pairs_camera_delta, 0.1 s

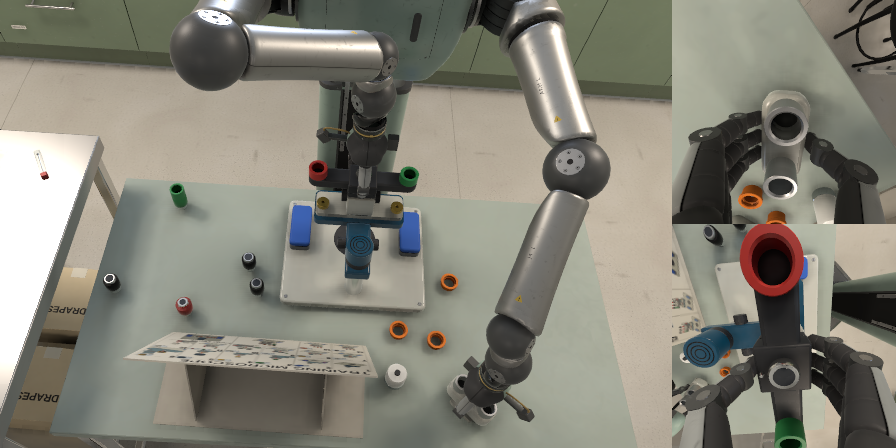R 54 -94 1156, -4 54 84, 5 -84 54, 51, tips 0 -35 145, 23 34 147, 0 34 147, -23 34 146. L 278 356 1150, -6 53 84, -75 54 -39, 41, tips 0 29 144, 23 -30 146, 0 -30 146, -23 -30 146. Base. Camera 1182, 5 -54 -84

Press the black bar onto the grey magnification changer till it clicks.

R: position x=+0 y=+1 z=+1 rotation rx=-0.1 ry=+0.0 rz=+0.0 grip=-15 thumb thumb_x=+0 thumb_y=+40 thumb_z=-16 index index_x=+0 index_y=-24 index_z=-6 middle middle_x=+0 middle_y=-24 middle_z=-6 ring ring_x=+0 ring_y=-24 ring_z=-6 | L: position x=+0 y=+0 z=+0 rotation rx=-0.1 ry=-0.1 rz=+0.1 grip=-15 thumb thumb_x=+0 thumb_y=-37 thumb_z=-17 index index_x=+0 index_y=+23 index_z=-6 middle middle_x=+0 middle_y=+22 middle_z=-6 ring ring_x=+0 ring_y=+24 ring_z=-7 | base forward=+0 left=+0 turn_left=+0.0
